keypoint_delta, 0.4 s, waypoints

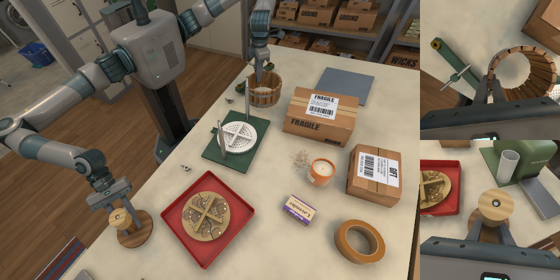R -370 696 198, 31 77 -56, -87 0 -49, 35. L 140 630 840, 0 100 1, 18 1 -98, 12. Base. Camera 731, -11 78 61, 99 14 0

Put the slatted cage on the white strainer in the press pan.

R500500500469501483530501517 L499335500499499508503500485 B500500500
